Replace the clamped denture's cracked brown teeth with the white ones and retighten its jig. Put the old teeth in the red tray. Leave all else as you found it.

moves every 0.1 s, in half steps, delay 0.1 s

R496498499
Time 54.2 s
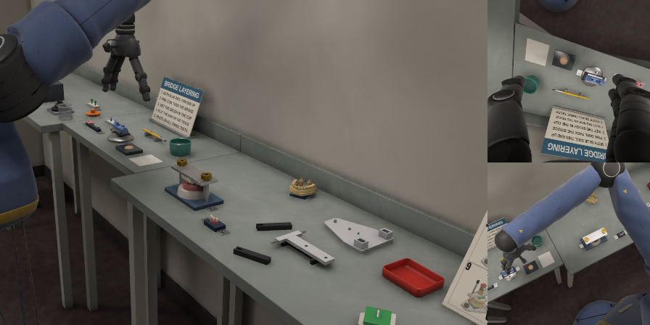C520 R408604684499600500423500563152t500408677i515590678m485590678e468488597

hold
R498498500
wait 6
R498498498500502500500t500501500i500499500m500499500
R509500483500510500500t500509500i500491500m500491500
R524504466500520500500t500512500i500488500m500488500
R544508441500532500500t500511499i500489499m500489499
R560510423500544498500t500508499i500490499m500490499e571516439
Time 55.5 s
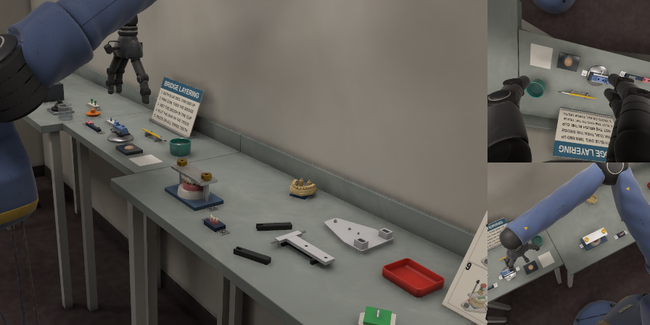C520 R412605679499600500430500572139t500419677i515580679m485580679e473489594

R568512412500552500500t500506500i500489500m500489500e569502424
R570514406498554500500t500506500i500488500m500488500e559486415
R573514405498556500500t500506500i500488500m500488500e562494411
R572514407498556500500t500507500i500488500m500488500e568514408
R572514407500556500500t500508500i500488500m500488500e568524406
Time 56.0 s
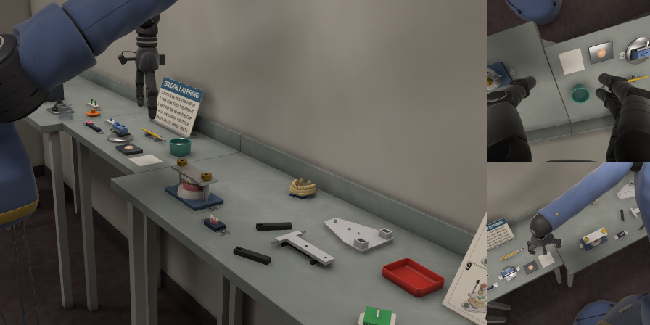C520 R432609654500600500474499597111t500429677i515562678m485562678e491489572

R572514407498556500500t500509500i500488500m500488500e565526403
R573512405498554500500t500509500i500488497m500488497e561528401
R570514406498554498500t500509500i500488492m500488492e555530400
R560510421498548498500t500509500i500487486m500487486e544526410
R547508437498536500500t500510500i500488486m500488486e531522426
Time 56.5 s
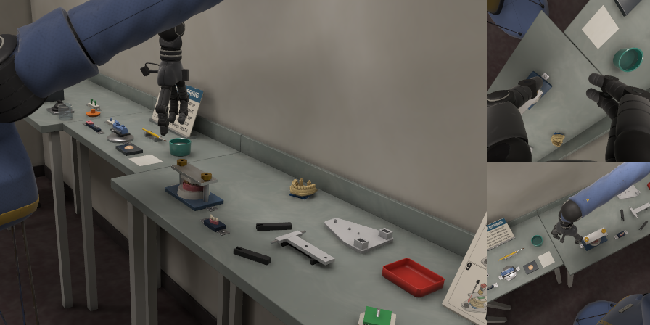C520 R452614628500600501526499596077t500442677i515542672m485542672e508496543

R531504459498522500500t500510496i500491490m500491490
R516502476498510498500t500512490i500497495m500497495
R505500493498504498500t500512486i500498499m500498499
Rt500513486
Rt500508496i500497499m500497499
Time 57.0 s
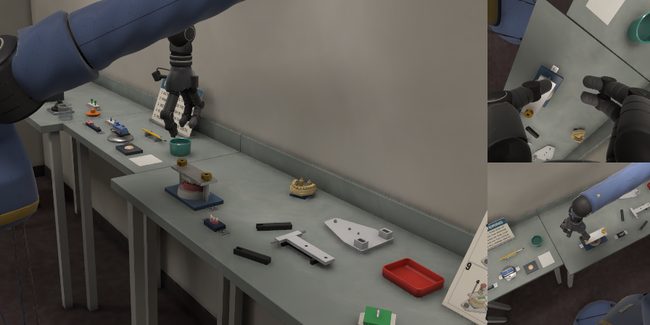C520 R459615620500600500541500591048t500461665i515532660m485532660e513499531

R498496500500500500500t500506502i500492497m500492497
Rt500496502i500501500m500501500
Rt500499496i500503501m500503501 B500500499
R496498499t500500495 B499500490
Rt500504497i500497499m500497499 B498501475
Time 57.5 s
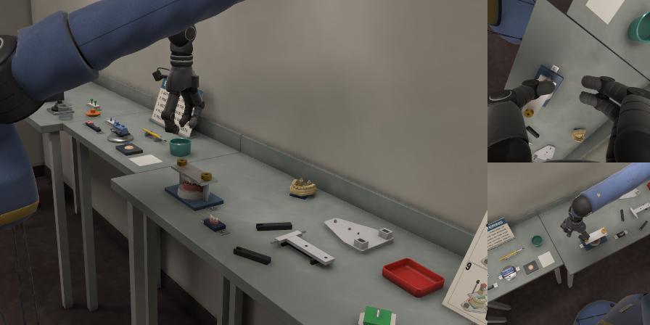C520 R460615619500600500541500591042t500466661i515530660m485530660e513499531

Rt500500499i500501500m500501500 B496502459
Rt500500499i500501500m500501500 B495502447
Ri500502501m500502501 B494502439
B494502438
B494501444
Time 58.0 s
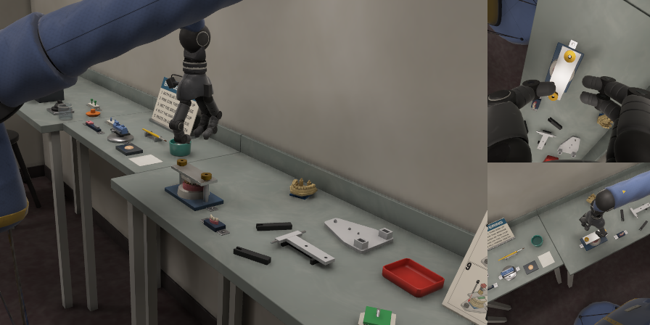C520 R472615593500600500557500582041t500467658i515531660m485531660e509499500

Rt500500501 B495501454
B497501469
B499500486
hold
hold
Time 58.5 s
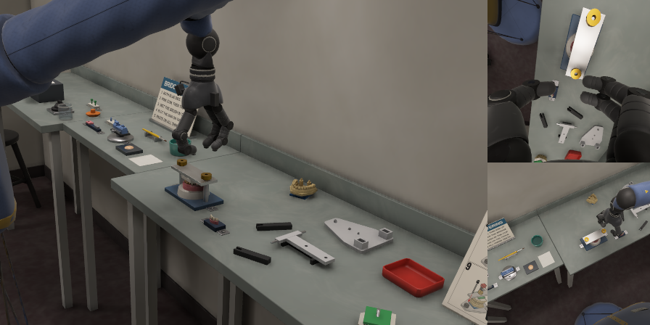C520 R477615574500600500567500574042t500467659i515531660m485531660e501499474

hold
hold
hold
hold
hold
hold
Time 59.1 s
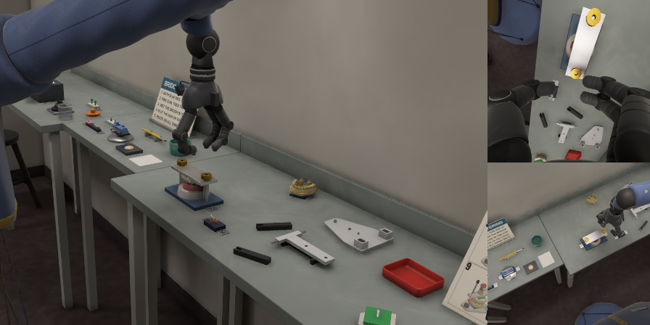C520 R477615574500600500567500575042t500467659i515531660m485531660e501499474

hold
R499514504500502500500t500502499i500499499m500499499
R502532511500504500500t500505498i500496499m500496499
R506552515500506500500t500503499i500498499m500498499
R506564515500508500500t500505499i500496499m500496499e519538521
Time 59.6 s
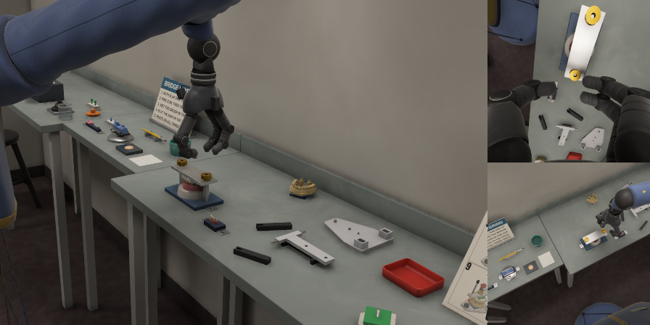C520 R478619576500600500568500574039t500469658i515530660m485530660e503502475

R503556509t500499501i500501501m500501501
R499540504500504498500t500501501i500497501m500497501
R498526502t500509501i500489501m500489501
R498518500t500501500i500499500m500499500
Rt500504498i500497498m500497498
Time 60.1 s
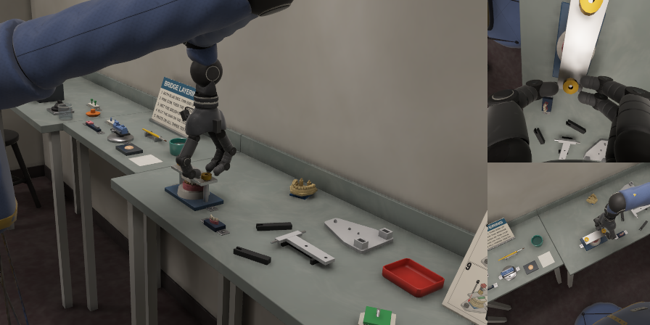C520 R479633578500600499571500570029t500474659i515525660m485525660e506509481

R496500501t500502500i500495500m500495500
Rt500502500i500496500m500496500
Rt500503501i500496501m500501501
Rt500504500i500501500
hold
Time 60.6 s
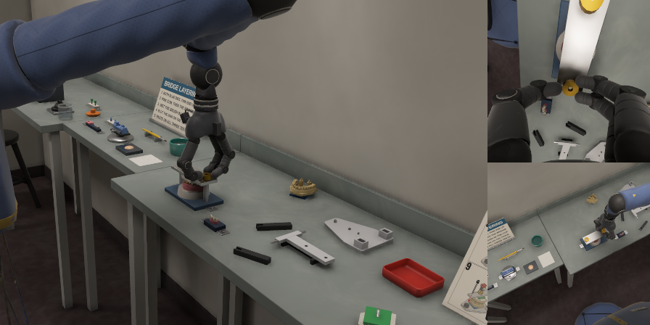C520 R479634578500600500571500570020t500478658i515520660m485522660e506510481

R498498500t500500499i500497499m500496499
Rt500503497i500493497m500493497
Rt500507495i500491496m500490496
Rt500507496
Rt500507497i500492497
hold
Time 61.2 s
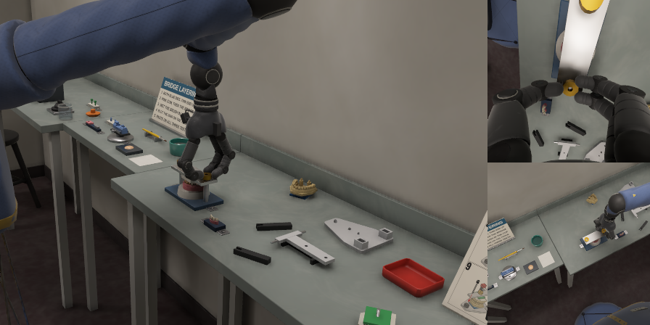C520 R479634578500600500571500570018t500480657i515519660m485521660e507510481

hold
R496498499500460500500e499496496
R498498498500420500500
R498498498498408500500e499492496
R498498498498406500500
R498498500498404500500e496488501
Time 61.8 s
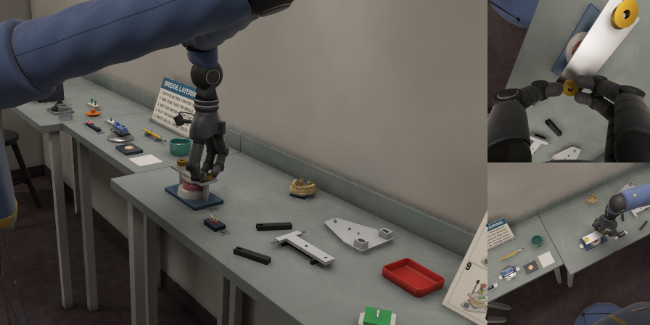C520 R479634578500600500532500595017t500480658i515519660m485520660e506508481

R498498500500406500500
R498498500500406500500e496492499
R500498500498406500500
R498498500498408498500e495490505
R498498502498408498500
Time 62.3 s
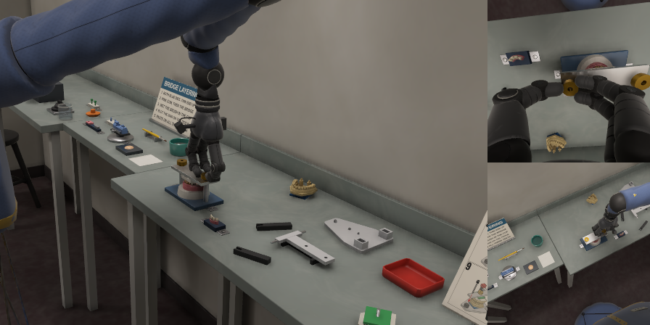C520 R480634578500600500446500584017t500480658i515519660m485520660e505505481

R498498502498408500500e498490502
R498498502498406500500
R498498502500406500500e495488503
R498498502500408500500
R498496502500408498500
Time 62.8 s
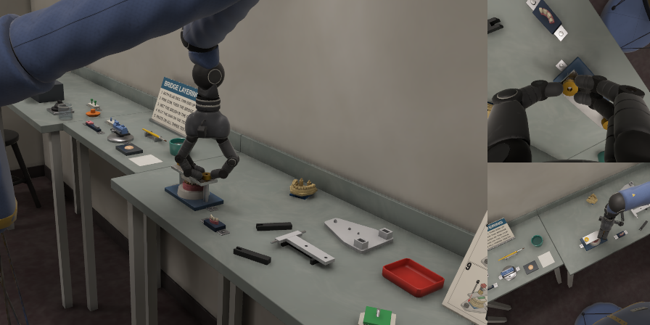C520 R480634578499600500400499510017t500479658i515518660m485520660e503501483

R498496502500408498500e493490505
R497498504500408500500
R495498503498408500500e495488507
R495496503500408498500
R495496503500406498500e493488503
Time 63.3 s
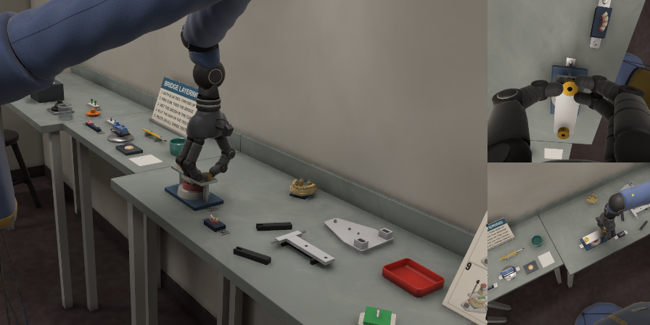C520 R480634578500600500429499429017t500479658i515518660m485520660e501497485

R496498501500408500500
R496498501500408500500e493488505
R496496501500406500500
R494496501500408500500
R494498501500408500500i500492496e493488505
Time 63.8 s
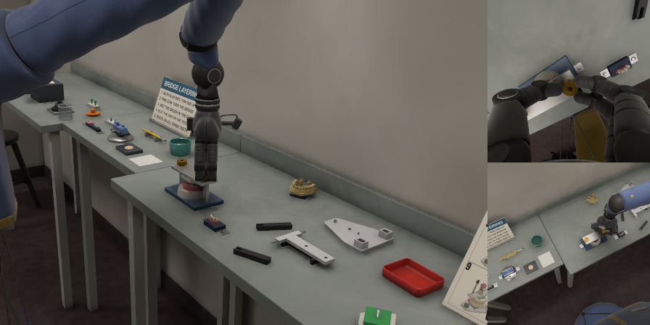C520 R480634579500600500511500401017t500480658i515519660m485520660e499493486

R494498501500408500500
R494496499500408500500
R494496499500408500500e493488503
R494498499500408500500
R494498499500406500500t500505498i500494497m500495498
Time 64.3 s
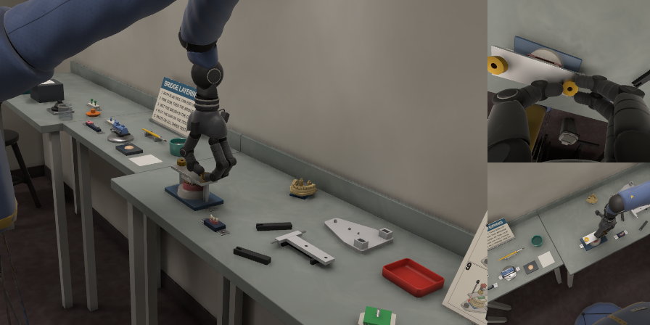C520 R479634579500600500584500446017t500480658i515519660m485520660e496489488

R494496497500406500500t500501499i500498499m500498499e491488505
R496496497500410500500t500499500i500501500m500501500
R496498499500440500500t500497500i500502500m500502500
R496498499500476500500t500496500i500503500m500504500
Rt500496500i500504500m500504500
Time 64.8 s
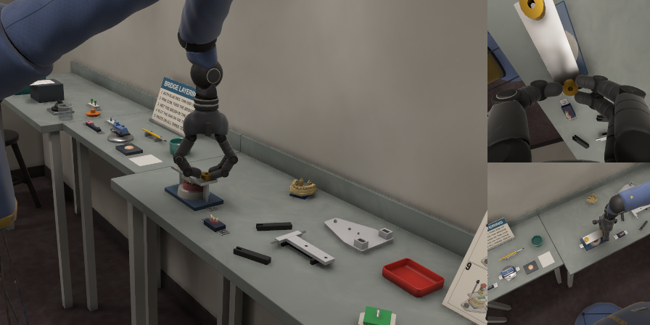C520 R479634578500600500598500522020t500478658i515520661m485521660e494485489

Ri500504500
hold
hold
R498496500t500499501
R496494499
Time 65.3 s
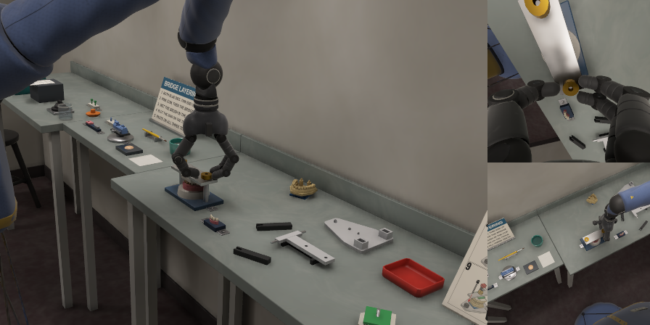C520 R479634578499600500597500524029t500474658i515525661m485525660e494485489

hold
hold
hold
R498498502500516498500e512522492
R500498502500534498500e528548480
R500500502500560500500e541572472
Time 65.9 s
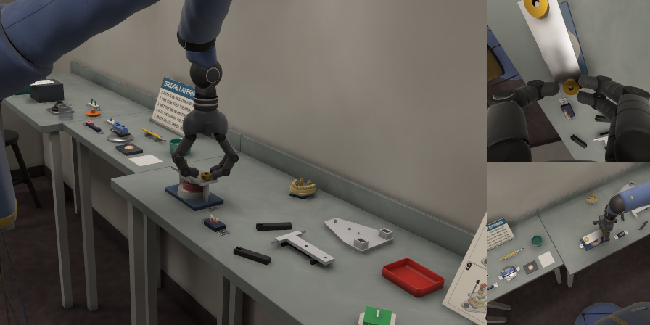C520 R479633578500600500598500519029t500473659i515525661m485525660e495486488

R498498502500582500500
R498498502500590500500
R497496504500594500500
R497498504500596500500e509520495
R500498502500596500500
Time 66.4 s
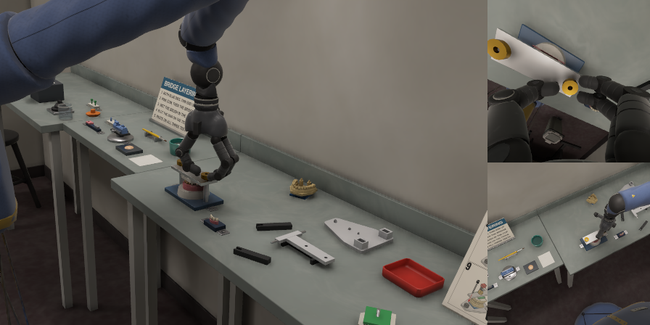C520 R479633578500600500585500447029t500473659i515525661m485525660e502498484

R500498502500596500500e509516493
R500498502500596500500
R500498502500596498500e509518493
R500498500500594498500
R498496500500596500500e508518491
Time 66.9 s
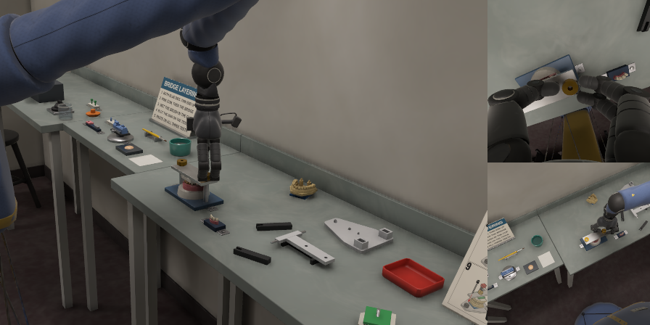C520 R480634579500600500509500400029t500473659i515525661m485525660e503502483

R498498498500596500500
R500498498500596500500e506514491
R500498500500594500500
R498496500500596498500e507516493
R496498499500594498500
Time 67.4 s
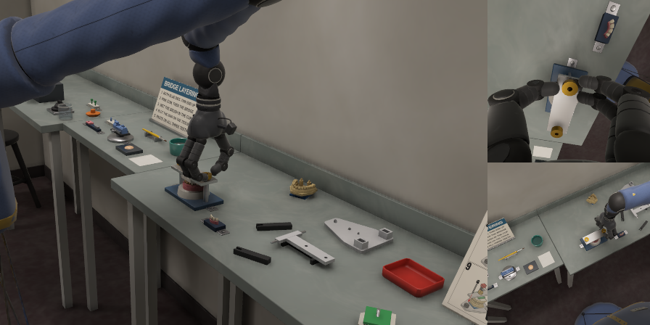C520 R480633578500600500426500433029t500473659i515525661m485525660e505506482

R496498499500590500500e501500496
R498498498500588500500e499496496
R496496499500590500500e503506492
R496498499502590500500e503512492
R496500497500590500500
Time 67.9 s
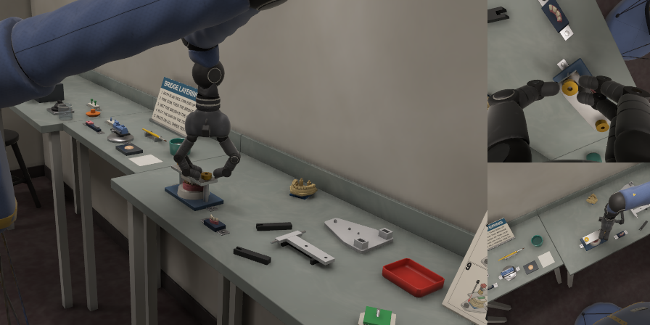C520 R480633578500600500401500515029t500473659i515525661m485525660e505507481

R496500497500592500500
R496498499500592500500e505514495
R496496499500592500500
R494498501500590498500t500505500i500494500m500495500
R496498501500592498500e507516495
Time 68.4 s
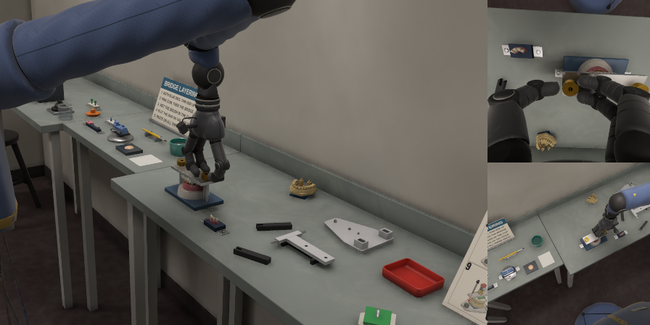C520 R480634577500600500448500585029t500473659i515525661m485525660e506510480

R496498501502588500500t500505500i500494500m500495500
R496498499502554500500t500503500i500494500m500495500e501508494
R496498499500518500500t500498500i500494500m500499500
Rt500499499i500499499m500498499
R498498500t500502498i500498498m500496498
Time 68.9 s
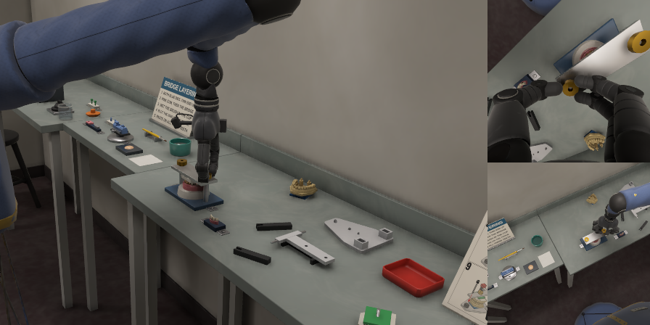C520 R479634578500600500506500600019t500478659i515518661m485521661e507512480

R498498498500496500500t500505497i500496497m500495497
R498498498500464500500
R500498498500426500500t500505498i500494497m500493497
R500496500498408500500e498492500
R500496500498404498500
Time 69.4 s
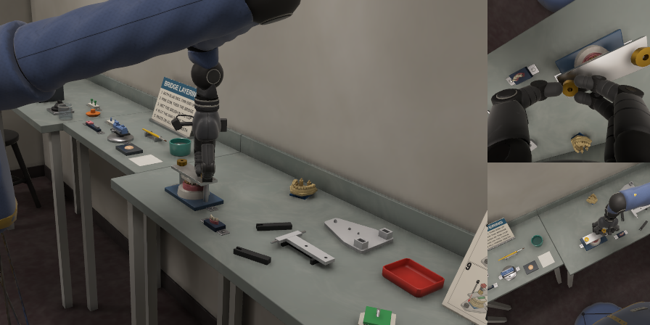C520 R479634578500600500478500598018t500479657i515518660m485520660e507512479

R500496500500404500500e494486499
R500496500500404500500
R500496502500406500500
R500496502500406500500e496492501
R500496502500406500500
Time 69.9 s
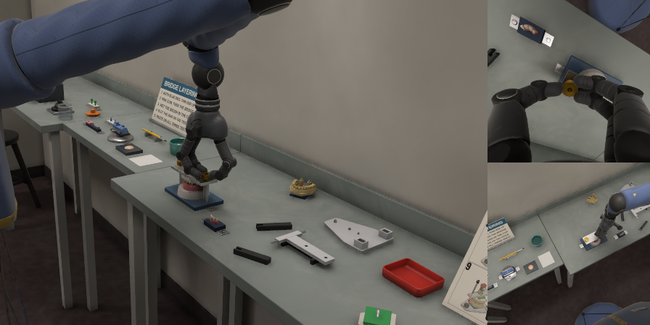C520 R480634578500600500409500542017t500479658i515517660m485520660e506509480

R497496504500406498500e495490503
R497496504500406498500
R497496504500406500500e495488503
R497496504498406500500
R495496503500406500500
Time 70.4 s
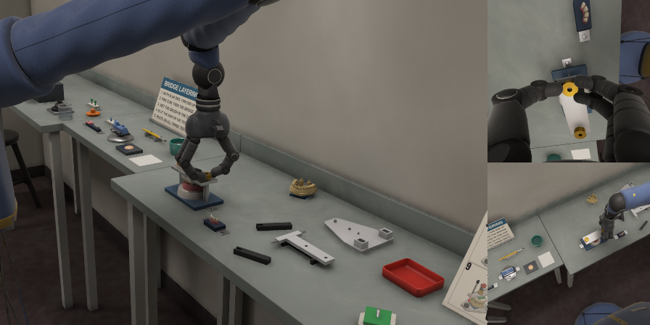C520 R480634578500600500411500455017t500479658i515517660m485519660e504504482

R495496503500404500500e496492501
R495496503500406500500
R493496503500406500500e493488503
R493496503500406500500
R494496501500406500500
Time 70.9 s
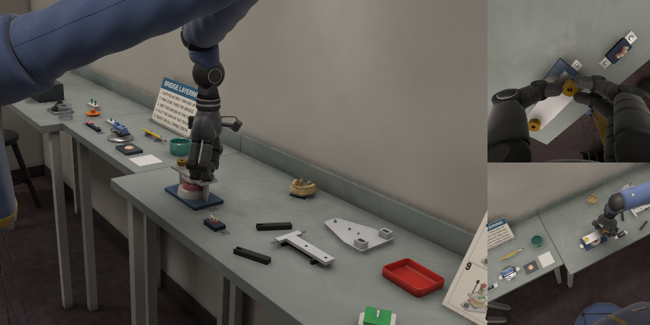C520 R480634579500600500480500402017t500479658i515517660m485519660e503501483

R492496501500404500500e493488503
R492496501500406500500e493486503
R492496499498406500500e495488503
R492496499498406500500e495488503
R492496499500404500500e494488501
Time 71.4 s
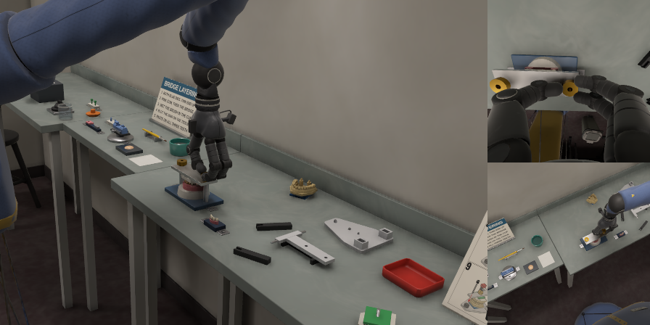C520 R479634579500600500565500424017t500479658i515518660m485519661e501497485

R494496497500406500500t500504499e494488499
R494496497500406500500t500502500i500497499m500497499
R494496497498406500500t500499500i500501500m500501500
R495496495498420500500t500498500i500502500m500502500e493490503
R496498497500458500500t500497500i500503500m500503500
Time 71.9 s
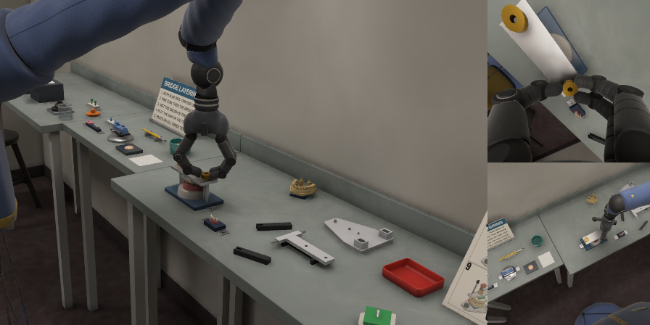C520 R479633578500600500600500505018t500479658i515518661m485520661e499493486

Rt500496500i500503500m500504500
Ri500506499m500505499
Rm500503499
Ri500503499
R496496501500506498500t500499501
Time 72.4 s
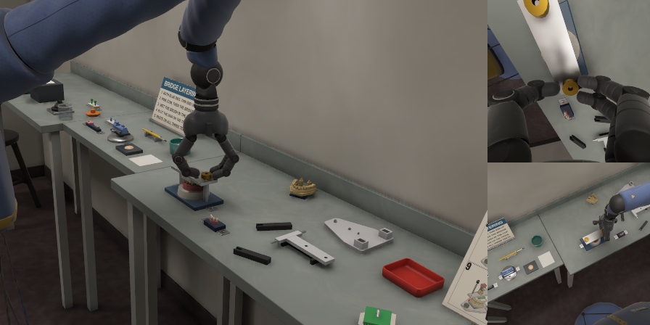C520 R479634578500600500597500523029t500474658i515525660m485525660e498492486

R498496500500520498500
R498498500500542500500
R498498502500568500500e509514497
R497498504500588500500
R497498504500594500500e509518495
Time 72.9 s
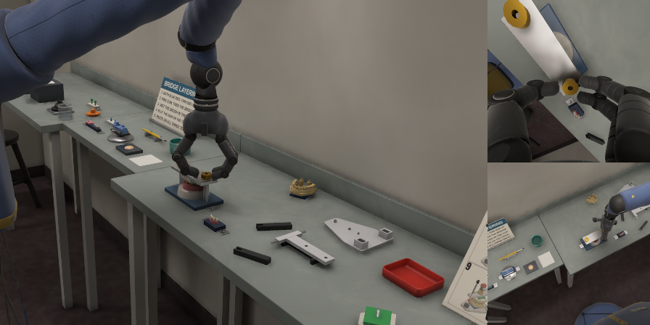C520 R479633578500600500600500491030t500473659i515526660m485526660e499493486

R500498502500596500500
R500496502500596500500e510516491
R500496502502596500500
R500498502500596498500e509518493
R500498500500596500500
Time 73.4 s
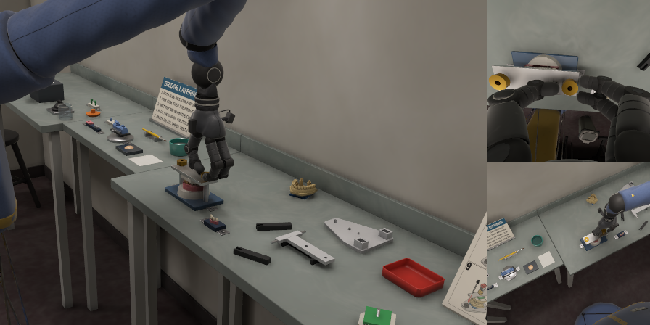C520 R479633579500600500554500416030t500473659i515526660m485526660e501497484

R500496502500596500500e507516493
R500498500500596500500
R498498500500596498500e509516495
R498498500500596498500
R498498500500594500500e508516491
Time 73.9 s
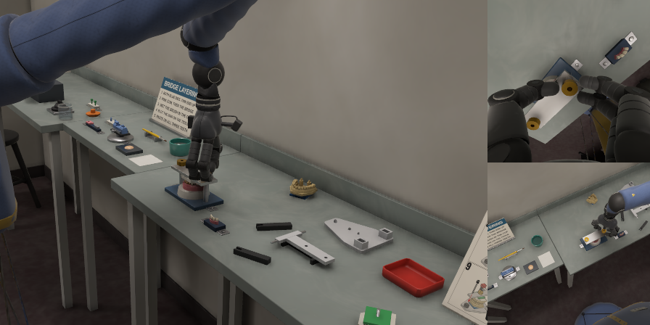C520 R480633578500600500464500407030t500473659i515526660m485526660e503501483

R498498498500594500500
R498496498500596500500e508518491
R498498500500594500500
R498498500500592500500e505514495
R496498499500592500500
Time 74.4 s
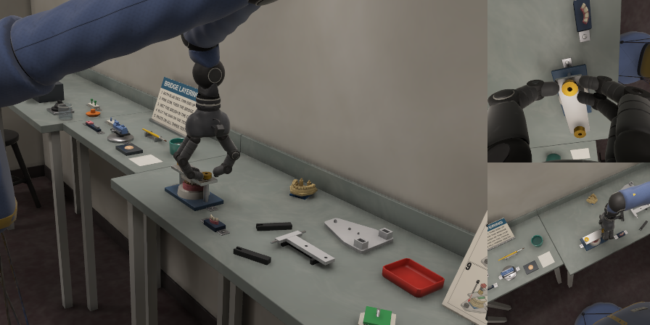C520 R480633578500600500404500471030t500473659i515526660m485526660e505505482

R496498499500592498500
R496498497500590498500e508516489
R496498497502592500500
R496498499502592500500e503512492
R496500499500592500500
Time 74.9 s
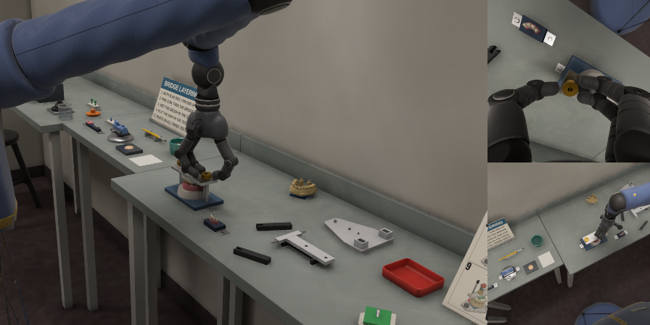C520 R480633578500600500417500555030t500473659i515526660m485526660e506509480

R496498501500592500500t500502500i500499500m500498500
R496498501500592500500t500506500i500495500m500495500e507518495
R494498499500592500500
R494498499500574500500i500495500m500495500e503508496
R496498501500536500500t500503500i500495500m500499500
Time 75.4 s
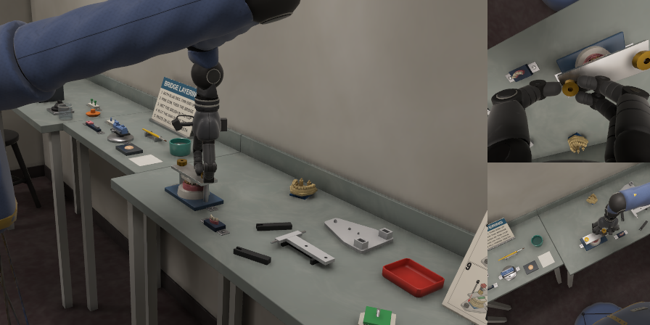C520 R479634577500600500490500600022t500478659i515522660m485522660e507512480

R498496502i500499501
Rt500499499i500501500m500498499
Rt500501498i500499499m500496498
R498498500500482500500t500502497i500497498
R498498500500444500500t500504498i500496498m500495498
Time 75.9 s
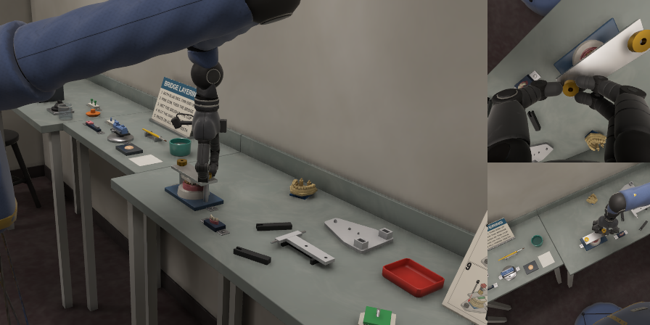C520 R479634577500600500504500600019t500479658i515520660m485521660e507512480

R500496500500416500500e499496494
R500496500500406500500
R500496502500406498500t500504498i500496498m500495498e496490499
R500496502500406500500
R498496502500406500500m500494498e496490501
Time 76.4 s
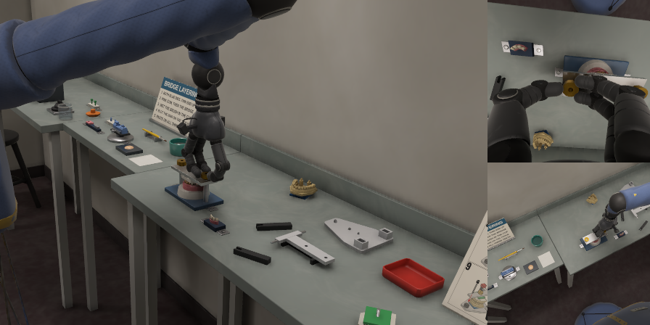C520 R480634577500600500431500572017t500480658i515518659m485520660e506510480

R498496502500404500500t500505498
R498496502498406500500e495488505
R498496502498406500500
R497496504500406500500e496490501
R495496503500406500500
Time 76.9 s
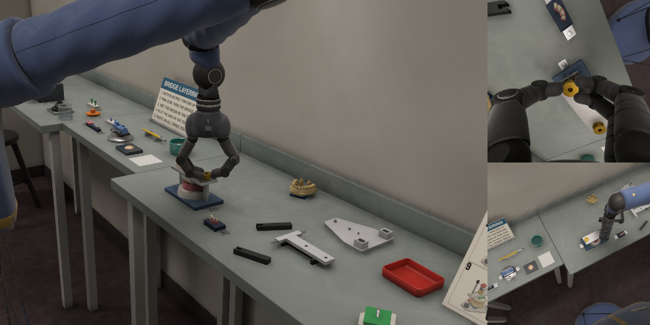C520 R480634578500600500400500490017t500480658i515518659m485519660e505506481

R496496501500406498500
R496496501500404500500e496490501
R496496501500406500500
R494496501500404500500e493488503
R494496501500406500500
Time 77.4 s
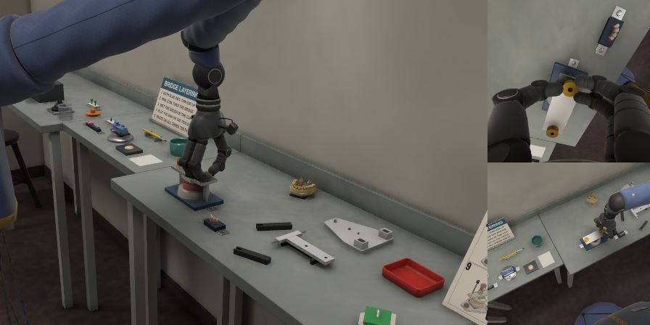C520 R480634579500600500446500416017t500479658i515518659m485519660e504503483

R494496501498406500500
R494496501498406498500e495488505
R494496499500406500500
R494496499500406500500e494486501
R494496499500404500500
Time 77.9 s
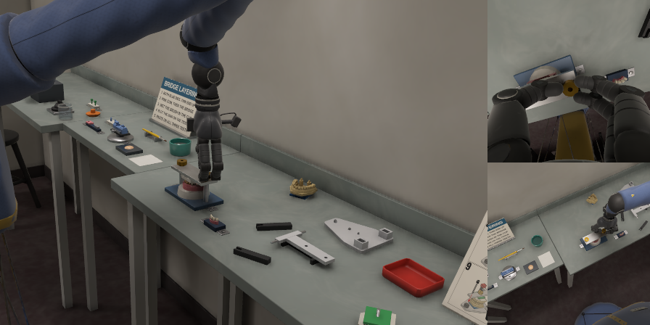C520 R480634579500600500533500406017t500479658i515518659m485519660e502499484

R494496499500404498500
R494496497500406500500e494488501
R494496497498406500500
R496496497498406498500t500503499i500497499m500497499
R496496497500406500500t500501500i500499500m500499500e492488499
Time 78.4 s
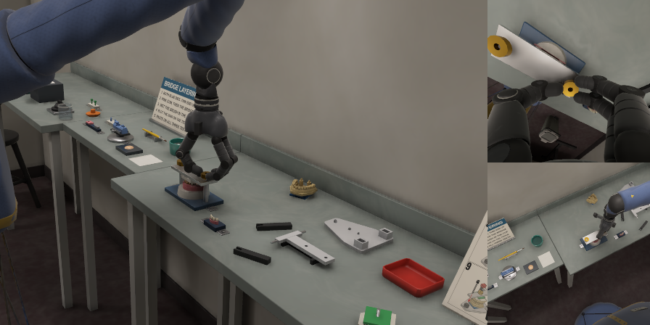C520 R479634579500600500595500468017t500480658i515518660m485519660e500495486

R497496495500408500500t500499500i500501500m500501500
R496496497500438500500t500498500i500502500m500502500
R498496500500476500500t500496499i500504499m500503499
Rt500495500i500504499m500505499
Ri500504500
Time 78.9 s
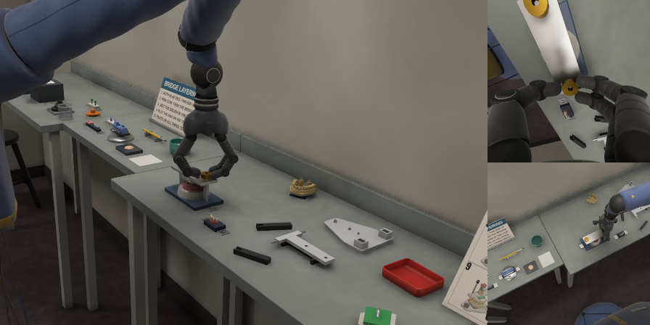C520 R479633578500600500597500523023t500476658i515522660m485522660e498492486

R496498499
hold
R498496502500512500500
R498496502500530500500
R498496502500556500500e505508497
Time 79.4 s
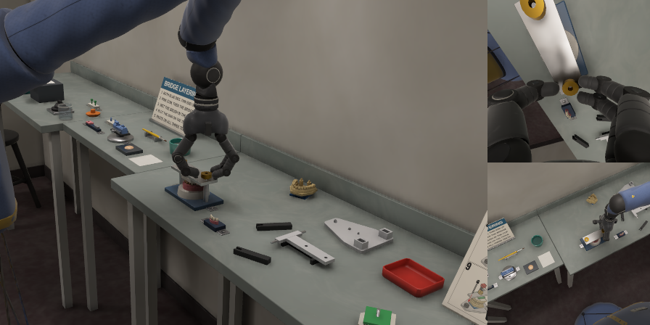C520 R479633578500600500599500516029t500473658i515525660m485525660e498492486

R498498502500580500500
R497498504500594498500
R498498502500596498500e509518495
R500496502500596500500
R500496502500596500500e509518493
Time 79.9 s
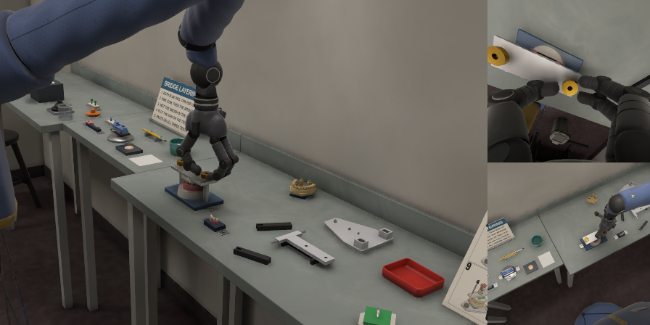C520 R479633578500600500580500440030t500473658i515525660m485526660e500495485

R500498502500596500500
R500498502502596500500e507518495
R500498502502594498500
R498498500500594498500
R498498500500596500500e509518493
